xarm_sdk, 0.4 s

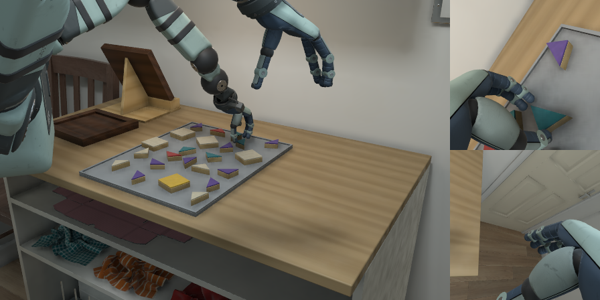R 481 -251 337, 0 0 -100, 100 0 0, 81, tips 13 -10 103, 18 89 104, 3 90 105, -11 90 102. L 603 302 36, 0 0 -100, -85 -53 0, 36, tips 13 -15 104, 20 -64 106, 5 -64 105, -8 -34 56. Base. Camera 196 -854 499, 28 88 -38, 96 -30 0
right.set_servo_cartesian([480.7, -251.3, 336.7, -179.9, -0.1, 90.0])
right.set_gripper_position(850)
right.move_thumb(12.5, -10.3, 103.3)
right.move_index(17.8, 89.0, 104.3)
right.move_middle(3.3, 89.6, 105.3)
right.move_ring(-10.6, 89.9, 102.2)
left.set_servo_cartesian([603.0, 301.8, 35.5, 180.0, 0.2, -57.8])
left.set_gripper_position(384)
left.move_thumb(12.8, -14.9, 104.3)
left.move_index(19.7, -63.9, 105.5)
left.move_middle(5.2, -64.0, 105.2)
left.move_ring(-8.3, -33.9, 55.8)
base.move(0.0, 0.0, 0.0)

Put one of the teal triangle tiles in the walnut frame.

right.set_servo_cartesian([480.5, -251.3, 336.8, -179.9, -0.1, 90.0])
left.set_servo_cartesian([603.5, 301.8, 25.0, 180.0, 0.2, -57.8])
left.set_gripper_position(306)
left.move_thumb(12.8, -19.8, 104.3)
left.move_index(19.7, -58.5, 105.5)
left.move_middle(5.2, -58.6, 105.2)
left.move_ring(-8.3, -33.9, 54.9)
base.move(-0.1, 0.1, 0.0)
